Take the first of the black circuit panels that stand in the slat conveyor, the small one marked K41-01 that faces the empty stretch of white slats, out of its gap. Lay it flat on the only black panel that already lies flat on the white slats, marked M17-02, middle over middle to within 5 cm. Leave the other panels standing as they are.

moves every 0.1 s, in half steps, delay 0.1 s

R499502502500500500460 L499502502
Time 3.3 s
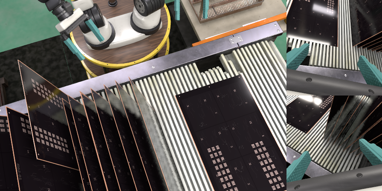C566 R438765422552568449446479418110e391737542 L537775463500568426403482482110e475739574

R503496497496496505460
R509488490490488512460
R519478481481478519500
R526470470473470527460
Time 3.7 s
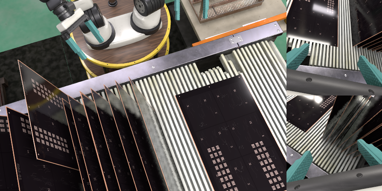C566 R440762420551568448457469416081e390736539 L537775463500568426403482482110e475738574

R533464462466462533460
R537460457463458539466
R537464455461456542500
R539468456463454543500
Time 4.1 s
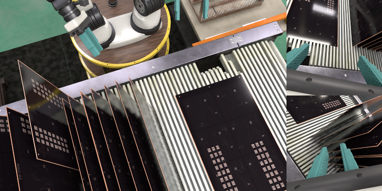C566 R448754410548568445497439421028e390733528 L537776463500568426403482483110e475739574

R539470456463454543500
R537474455463456543500
R537478455463456543500
R539482456465454545500
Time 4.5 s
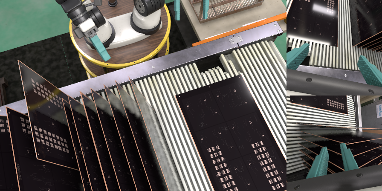C566 R457748399545569443545427448028e394730515 L537776463500568426403482482110e475739575

R537488455465454545500
R537492455465454545500
R537494455467456546500
R539498456468456547500
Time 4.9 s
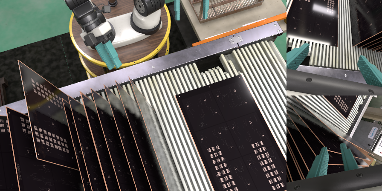C566 R466745389541569440581442488028e400728504 L537776463500568426403482482110e474739575

R536502459469456545500
R533504462472460542500
R526504470479468533500
R519506479484478524500
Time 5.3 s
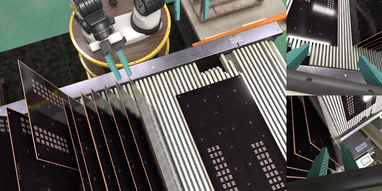C566 R473746381538569438593469521028e406727497 L537776463500568426403482482110e474739575

R509504490489488513500
R503502499
hold
hold
hold
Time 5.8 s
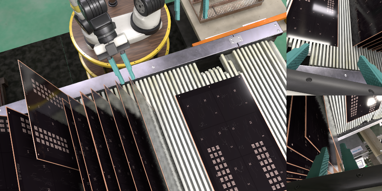C566 R475746378537568437593478530028e408727494 L537776463500568426403481483110e474739575

hold
R498502506
hold
R499502504500498500500
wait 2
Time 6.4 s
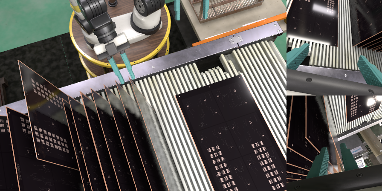C566 R475746379537568437593478531028e408727494 L537776463500568426403481483110e474739575

R498500499
R504504487
R511510472
R519514452
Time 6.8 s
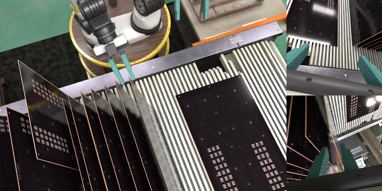C566 R476747376537569437593478531028e410727491 L537775463500568426403481483110e474739575

R525516434
R528518425498500499500
R530518426
R528518425
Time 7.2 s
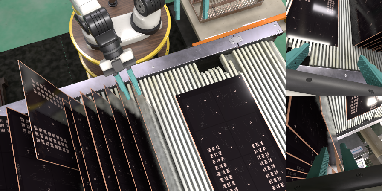C566 R482750361537569437593478531028e420730477 L537776463500568426403482482110e474739575

R528520425
R529524429
R529528434
R528532438
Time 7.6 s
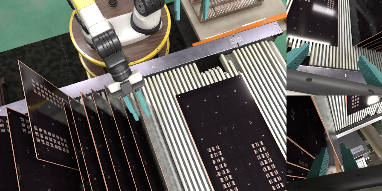C566 R489755344537569437593478531028e430737461 L537776463500568426403481482110e474739575

R528534439
R532532445497502501500
R537528455497500503500
R545518477496500507500
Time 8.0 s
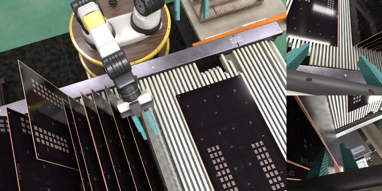C566 R496762331536569437593479530028e439747448 L537776463500568426403482482110e474739575

R547510496494500511500
R544512508494500511500
R533518508495500509500
R521520507496500507500
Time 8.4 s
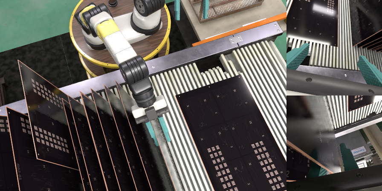C566 R506765329531569435594487531028e447751447 L537776463500568426403481482110e474739575

R510518507
R505512506
hold
hold
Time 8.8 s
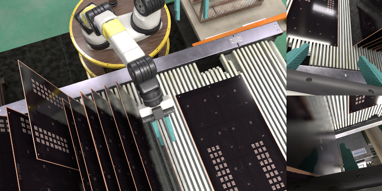C566 R508767330529570434594490532028e448751447 L537776463500568426403481482110e474739575

hold
R502508501498502499472
hold
hold
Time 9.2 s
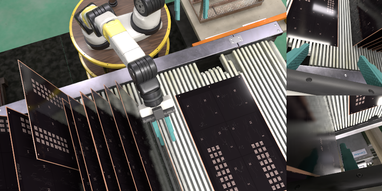C566 R508768330529570435595491531028e449751447 L537776463500568426403481482110e474739575

R500508500
hold
hold
R499504502
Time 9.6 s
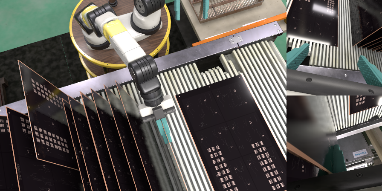C566 R508767330528570435595490531001e449751447 L537776463500568426403481483110e474739575

R498492508
R493476517
R486458525495500496500
R483442528
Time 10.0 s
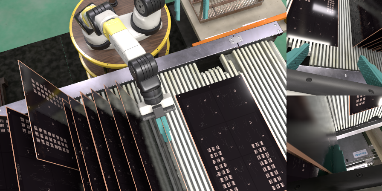C566 R507764333528571435595491531002e447749449 L537776463500568427403481483110e474739575

R484438531493498496500
R485448527
R490460520
R494474513
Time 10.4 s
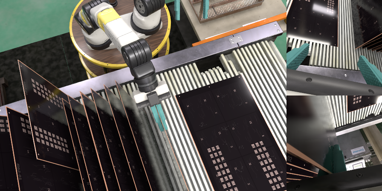C566 R504754338529570434594490532001e445746452 L537776463500568426403481483110e474739575

R496484505
hold
R497496503494500498500
R499496504
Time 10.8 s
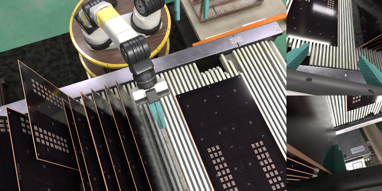C566 R503753338529569433594491532002e445745454 L537776463500568427403481483110e474739575

hold
R506494506499500496500
R521494513498502493500
R544492527500502487500
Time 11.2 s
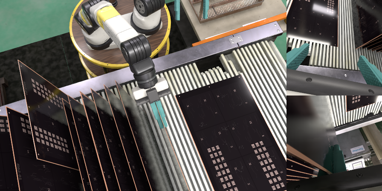C566 R506753340530569434594489531002e446745454 L537776463500568427403481483110e474739575

R565490539501500484500
R583492549504498480500
R591496552504498480500
R597500552505500478500
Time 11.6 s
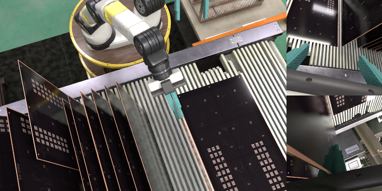C566 R523752349538567436593476529001e451745457 L537776463500568426403481482110e474739575

R598502548503500478500
R599506546503500478500
R597512543505500477500
R599518540505500477500
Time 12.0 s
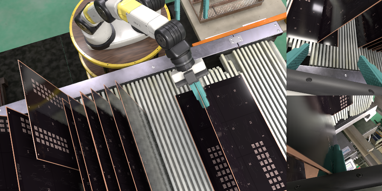C566 R543754358545564438589463526001e457746460 L537776463500568426403481482110e474739575

R599522533503500476500
R597528533503500478500
R595532532505500478500
R589532530505500478500
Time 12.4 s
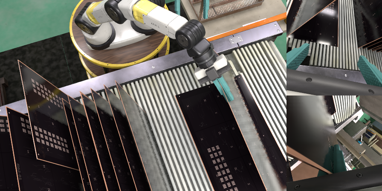C566 R566761365554559440583449523002e466750462 L537776463500568426403481482110e474739575

R579530527503500478500
R559530521502498482500
R534538511502498486500
R507540498501500490500
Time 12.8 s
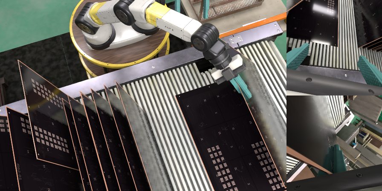C566 R583771370561555442576438522002e474755463 L537776463500568426403481482110e474739575

R487536494
R475526494
R470520495
R467520492501500490500
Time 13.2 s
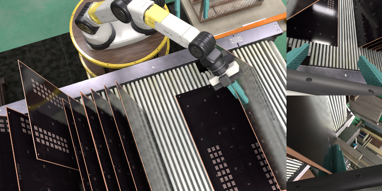C566 R579779368561554442576438521002e470751464 L537776463500568426403481483110e474739575

R465524491500500485500
R457532491501502484500
R449542488504502480500
R447550488503500476500
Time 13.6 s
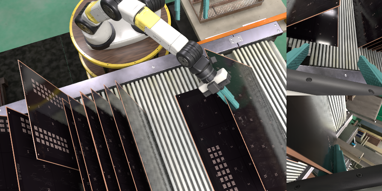C566 R572785366566550444569430519001e462747463 L537776463500568426403481483110e474739575

R447554488503502476500
R451556489505502478500
R455558490505500478500
R457560491503500476500
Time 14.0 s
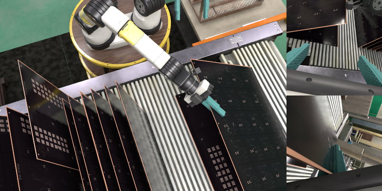C566 R561800363575539446554417515002e443746451 L537776463500568426403481483110e474739575

R461562492503500476500
R469554492502500480500
R477542495501500484500
R487524500501500490500
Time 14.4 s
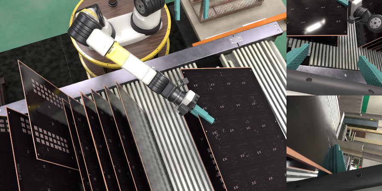C566 R553811361580529448541409512002e429755436 L537776463500568426403481483110e474739575

R499512504
hold
hold
hold
R511504506501502498540
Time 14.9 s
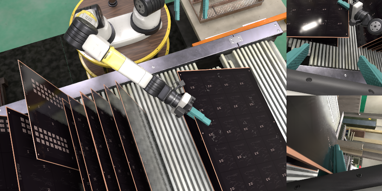C566 R552812360580529448540409511001e428756435 L537775463500568426403482483110e474739575

R511504506501502498540
R509506505501500498540
R509506505501500498540
R509508505501500498540
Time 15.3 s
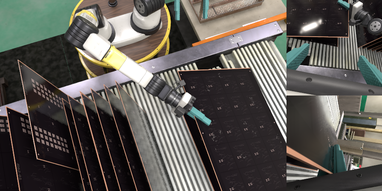C566 R552812361580528447539409511022e428756435 L537775463500568426403482482110e474739575

R509508505500502500540
R509508505502502501540
R511508506502502501540
R509510505501502503540
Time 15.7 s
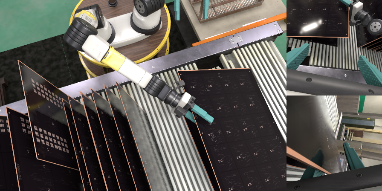C566 R552812361581527448538408511054e427757434 L537775463500568426403482483110e474739575

R509510505501502503540
R510508503499504502528
hold
hold
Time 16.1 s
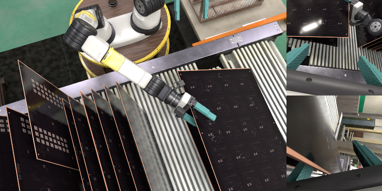C566 R552812361581527448538408511102e427757435 L537775463500568427403482483110e474739575

R509510505501502503500
R507518504501502504500
R503534503500502506500
R499550502499504510500
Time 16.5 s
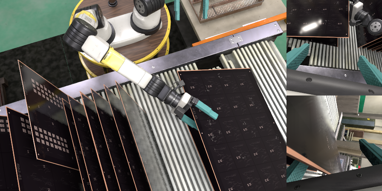C566 R551813361581528448539409512110e427757434 L537775463500568426403482483110e474739575

R496564501498504514500
R496568501497504516500
R494566498496504518500
R494558500496504518500
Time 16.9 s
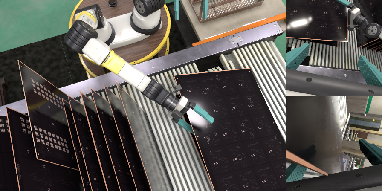C566 R548823360579533448546412514110e428758433 L537775463500568427403482483110e474739575

R490552499496504520500
R485544500495504522500
R481524500495504522500
R471514497495504522500
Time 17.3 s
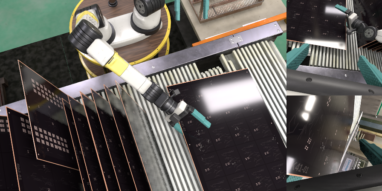C566 R544834358573542446558420517110e434756436 L537776463500568427403481482110e474739575

R466506495495502523500
R471486512497500522500 L499500502
R473450531498502514500
R476424549
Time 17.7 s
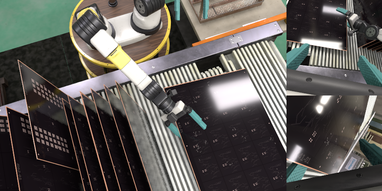C566 R538832359566549444569430520110e436748446 L537775463500568427403481483110e474739575

R481416559 L497502503
R486420558
R489426553
R491438543
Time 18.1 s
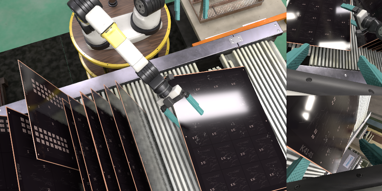C566 R534814370565550443570431519110e432737462 L537776463500568427403481483110e474739575

R492454533
R495472522499500502500
R497490510
hold
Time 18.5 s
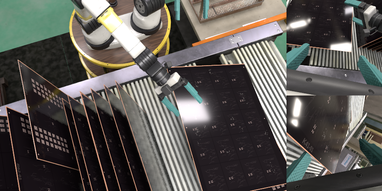C566 R532806376564551443570432519110e430734469 L537776463500568427403481482110e474739575

hold
hold
R501514498
R501532490
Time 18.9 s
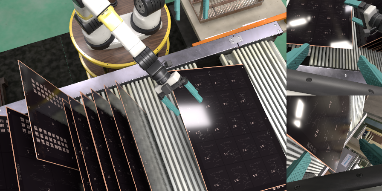C566 R532806376564551443571432519110e430734469 L537776463500568427403481483110e474739575

R501546484
R507550483
R509554484
R512554483
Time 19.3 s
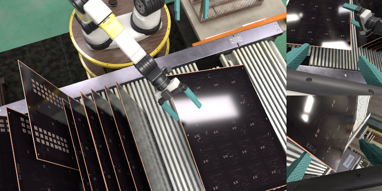C566 R532816372564551442571432519110e433738460 L537776463500568426403482483110e474739575

R514554483
R516552484
R518548489
R518544491
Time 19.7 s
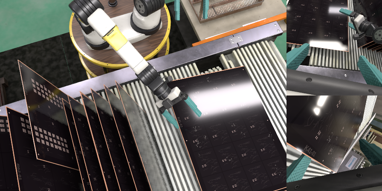C566 R534828367564551443571432519110e436744452 L537776463500568426403482483110e474739575

R515538492
R514530494
R511522497498500506500
R508518501498500514500
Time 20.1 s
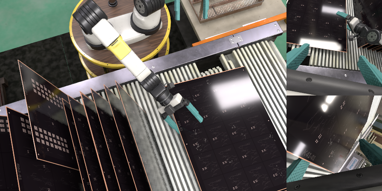C566 R537836365564551443571433519110e440747448 L537776463500568426403481482110e474739575

R504514501495500523500
R497514501492500531500
R492510499490500531500
R484512497491502529500
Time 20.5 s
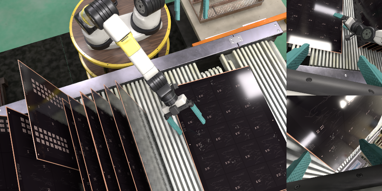C566 R538839365556559441581445522110e450746455 L537776463500568427403482482110e474739575

R480514496493502523500
R482508496495500517500
hold
hold
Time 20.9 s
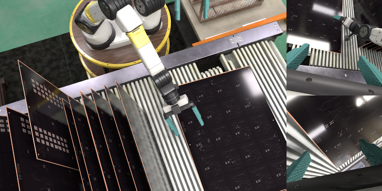C566 R535841364545564438589461525110e461746463 L537776463500568427403481482110e474739575

hold
hold
R494486506
R492468512
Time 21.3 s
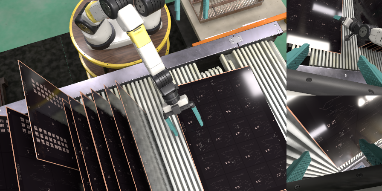C566 R534841364544564438589462525110e461745465 L537776463500568426403481483110e474739575

R490446524 L497500503
R488430538
R483422553
R479422560
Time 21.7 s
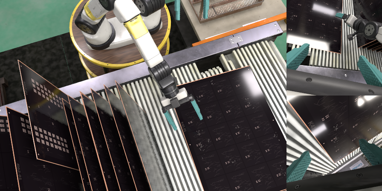C566 R533830369545564437589462525110e458740472 L537776463500568427403481483110e474739575

R479426559
R481434553
R485452541
R489468528
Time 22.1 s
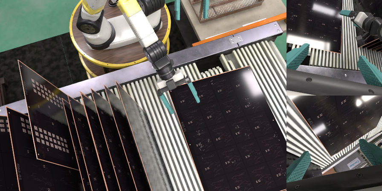C566 R528813382545564438589462525110e451733488 L537775463500568427403481483110e474739575

R493484515
hold
hold
hold
